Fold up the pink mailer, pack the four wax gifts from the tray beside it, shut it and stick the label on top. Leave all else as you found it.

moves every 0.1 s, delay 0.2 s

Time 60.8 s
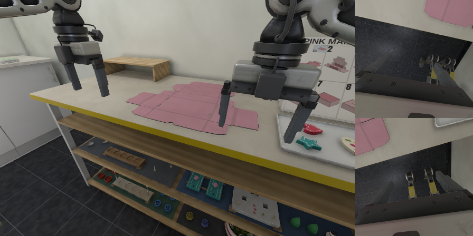C530 R538544311500600500590500455110e588516267 L437538352500600500590500456110e399498292 E526530

hold
R500498500 L500498500
R500493500e500492500 L500492500e500492500
R500485500e500485500 L500485500e500484500
R500478500e500479500 L500479500e500479500
R500474500e499476500 L500475500e501477500
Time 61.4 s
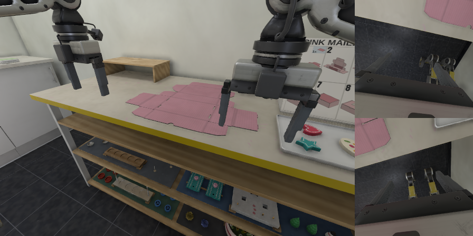C530 R538543311500600500590500455110e588516267 L437538352500600500590500456110e399497292 E526530

R500473500e499475500 L500473500e501476500
R500477500e500478500 L500476500e500477500
R500479500e500478500 L500479500e500478500
R500479500e500478500 L500479500e500479500
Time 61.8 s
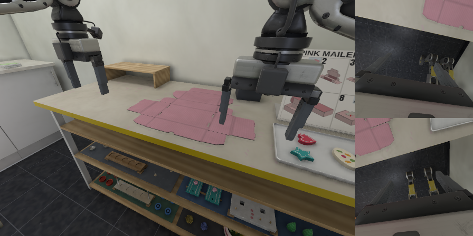C530 R538542311500600500590500456110e587515267 L437536352500600500590500456110e400497292 E526530

R500478500e500479500 L500478500e500479500
R500478500e500479500 L500478500e500478500
R500479500e500479500 L500479500e500478500
R500482500e501480500 L500482500e499480500
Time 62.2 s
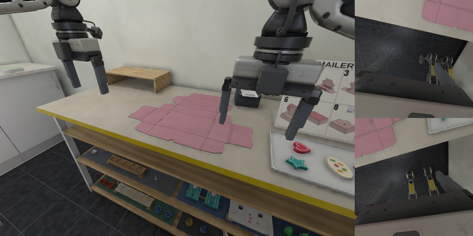C530 R538542311500600500590500455110e587515267 L437536352500600500590500456110e400497292 E526530

R500487500e502483500 L500487500e498483500
R500493500 L500493500
hold
hold
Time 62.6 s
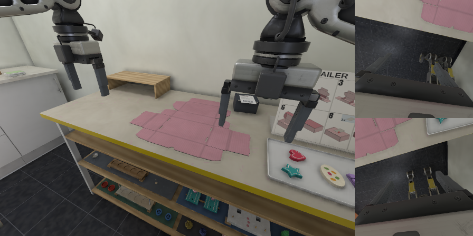C530 R538544311500600500590500455110e588517267 L437538352500600500590500456110e399498292 E526530

hold
hold
R500500500 L500500500
B500500504
B500500511
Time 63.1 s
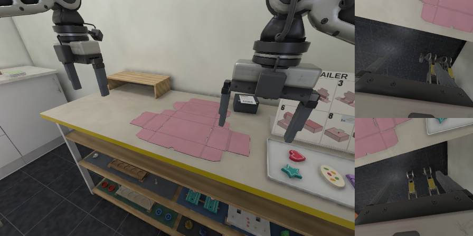C530 R538543311500600500590500455110e588516267 L437538352500600500590500456110e399497292 E526530

B500500520
L499500500 B500500530
B500500539
R499500500 B500500547
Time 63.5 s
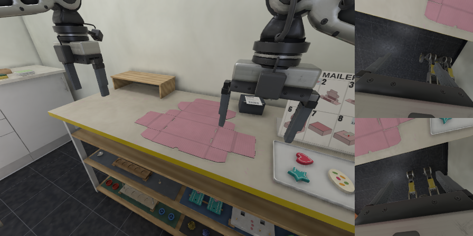C530 R538544311500600500590500455110e588516267 L437538352500600500590500456110e399497292 E526530

L499500499 B500500555
B500500561
L499500500 B500500567
B500500572
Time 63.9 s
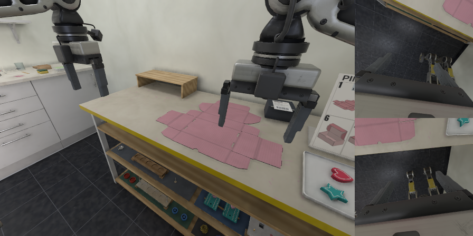C530 R538544311500600500590500456110e589516264 L436538351500600500590500456110e401498294 E526530

R499499501 B500500576
B500500579
R500500500 B500500580
B500500581
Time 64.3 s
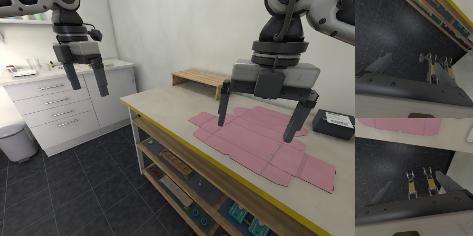C530 R537543311500600500590500456110e589516264 L436538351500600500590500456110e401498294 E526530

L500499499 B500500580
B500500579
B500500576
L500500500 B500500573
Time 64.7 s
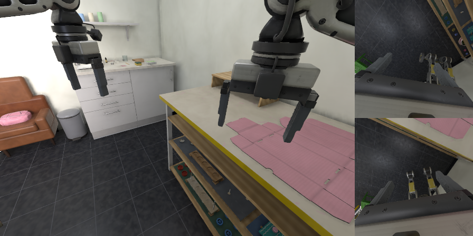C530 R537544311500600500590500455110e589516264 L436538351500600500590500456110e401498294 E526530

B500500568
B500500562
B500500555
L501500500 B500500547
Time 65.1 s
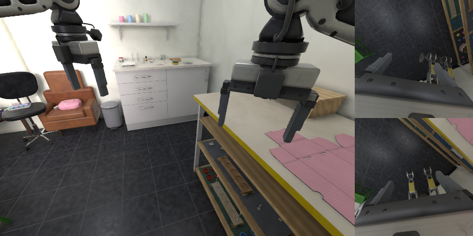C530 R537544311500600500590500455110e588516267 L436538351500600500590500456110e399498291 E526530

B500500539
B500500531
R501500499 L501500501 B500500522
B500500512
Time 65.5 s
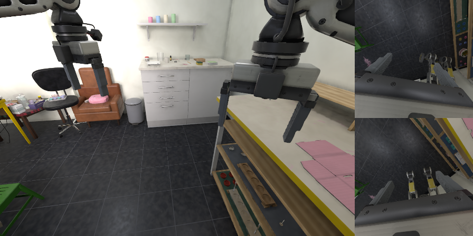C530 R537544311500600500590500455110e588516267 L436538351500600500590500456110e399498292 E526530

B502500504
R501500500 L501500500 B512500500
B527500500
B542500500
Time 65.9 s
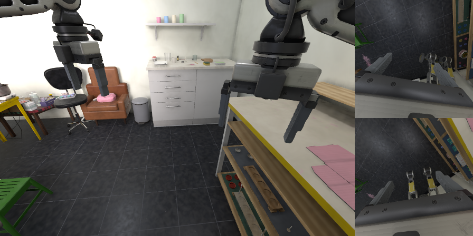C530 R538543311500600500590500455110e588516267 L437538352500600500590500456110e399498292 E526530

B551500500
B556500500
B556500500
B550500500
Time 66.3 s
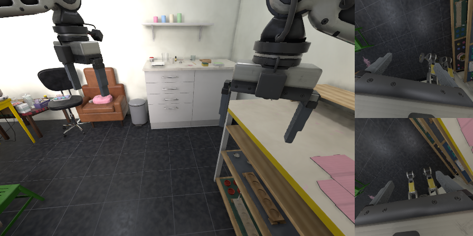C530 R538543311500600500590500455110e588516267 L437538352500600500590500456110e399497292 E526530

B540500500
B526500500
hold
B501500495
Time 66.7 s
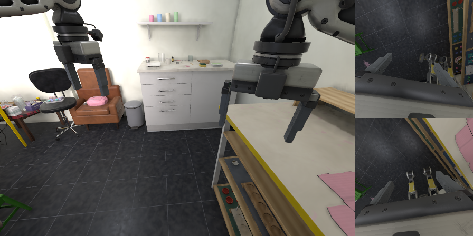C531 R538544311500600500590500455110e588516266 L437538352500600500590500456110e399497291 E526530

B501500487
B504500477
L502501502 B507500467
R501500500 B509500458
